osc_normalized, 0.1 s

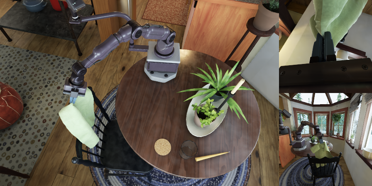R 443 -447 1015, 32 -33 -89, -10 92 -38, 2. Camera 859 -102 1804, -52 -3 -86, -8 100 1

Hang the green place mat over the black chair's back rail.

[0.002, -0.131, -0.057, -0.069, -0.056, -0.030, 1.00]
